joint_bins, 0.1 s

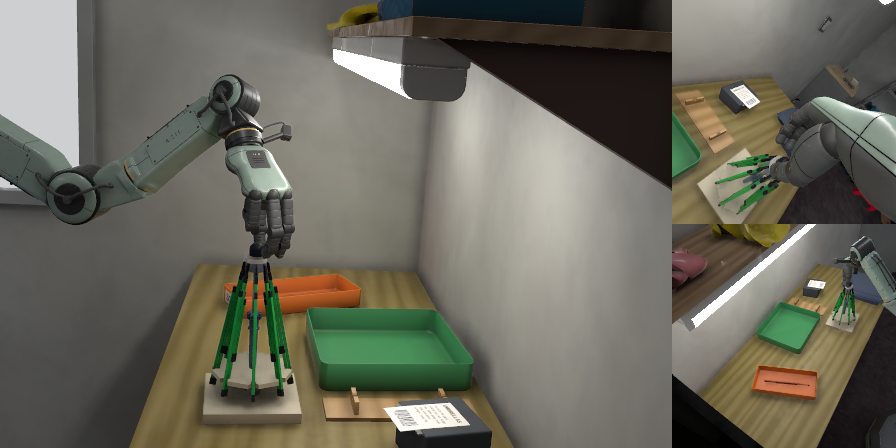R joints -57 55 75 -30 -105 39, 550 562 294, 0 0 -100, 100 5 0, 32, tips 18 29 149, 31 80 150, 8 80 150, -13 51 69. Torso joints 574. Base. Camera 1746 111 634, -88 42 -23, 42 91 6

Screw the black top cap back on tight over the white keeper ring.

130 127 130 137 133 114 38 128 128 128 128 128 128 128 128 128 128 128 128 128 128 128 128
